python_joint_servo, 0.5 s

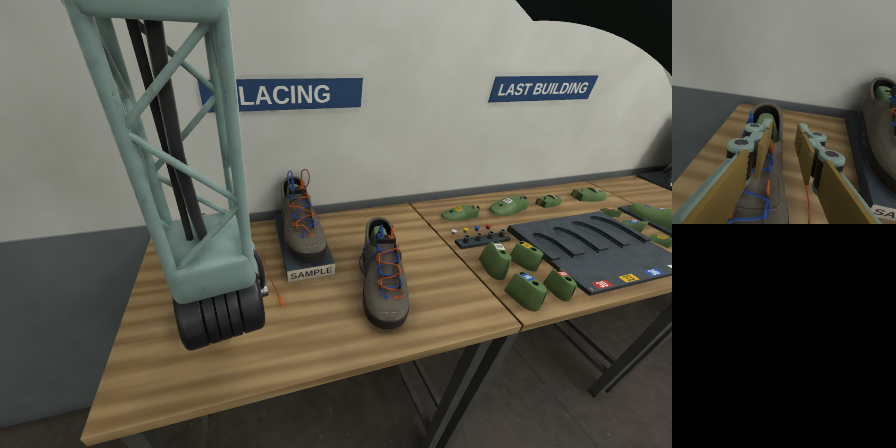R joints -23 44 129 15 -60 3, 871 276 174, 90 15 -41, 13 -99 -8, 34. Torso joints 162. Camera 305 176 585, 79 -25 -56, -28 -96 3
arm.servo_j([-0.400, 0.773, 2.259, 0.254, -1.046, 0.054])
arm.gripper.move(0.034)
torso.move(0.162)

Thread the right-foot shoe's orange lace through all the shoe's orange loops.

arm.servo_j([-0.260, 0.652, 2.106, 0.140, -0.284, 0.076])
